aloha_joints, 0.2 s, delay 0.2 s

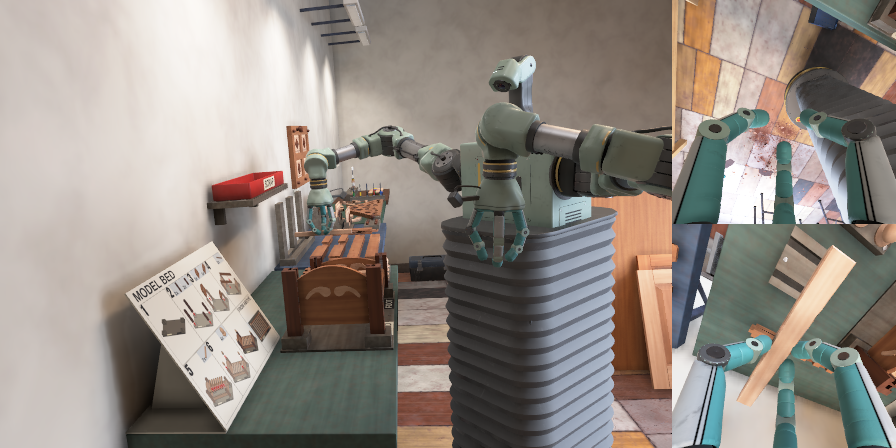R joints 46 112 -59 95 -103 94 89, 228 -661 178, 0 1 -100, 66 75 1, 20, tips 0 -23 147, 12 10 144, -12 10 144. L joints 97 49 -74 124 -119 126 -46, 388 205 254, 1 -6 -100, 18 -98 6, 38, tips 0 28 147, 23 -13 147, -23 -13 146. Torso joints 349. Base. Camera 1166 827 506, -55 -82 -17, -82 57 -8
[1.693, 0.861, -1.296, 2.172, -2.072, 2.200, -0.810, 0.27, 0.000, 0.028, 0.147, 0.023, -0.013, 0.147, -0.023, -0.013, 0.146, 0.803, 1.963, -1.032, 1.656, -1.795, 1.632, 1.549, 0.14, 0.000, -0.023, 0.147, 0.012, 0.010, 0.144, -0.012, 0.010, 0.144, 0.349, 0.000, 0.000, 0.000]

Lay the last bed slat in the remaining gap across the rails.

[1.691, 0.860, -1.297, 2.172, -2.073, 2.199, -0.809, 0.27, 0.000, 0.028, 0.147, 0.023, -0.013, 0.147, -0.023, -0.013, 0.146, 0.862, 1.988, -0.910, 2.077, -1.829, 1.723, 1.929, 0.04, 0.000, -0.014, 0.143, 0.008, 0.005, 0.142, -0.008, 0.005, 0.142, 0.350, 0.000, 0.000, 0.000]
